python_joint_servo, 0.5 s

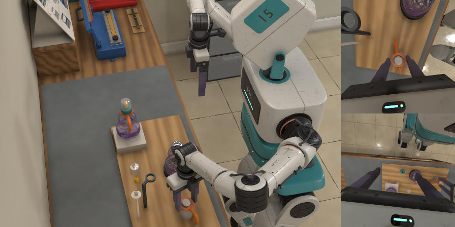R joints 123 51 -83 127 -53 103 -99, 284 -187 311, 0 0 -100, 0 100 0, 128. L joints 108 43 -119 116 -85 69 2, 400 184 82, 0 0 -100, -92 -40 0, 57. Torso joints 354. Camera 621 1199 1533, -12 -71 -70, -98 18 -1
right.servo_j([2.142, 0.898, -1.441, 2.221, -0.926, 1.790, -1.721])
right.gripper.move(0.128)
left.servo_j([1.892, 0.750, -2.081, 2.027, -1.478, 1.212, 0.040])
left.gripper.move(0.057)
torso.move(0.354)

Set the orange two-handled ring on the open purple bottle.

left.servo_j([1.907, 0.751, -2.069, 2.028, -1.459, 1.229, 0.036])
left.gripper.move(0.043)
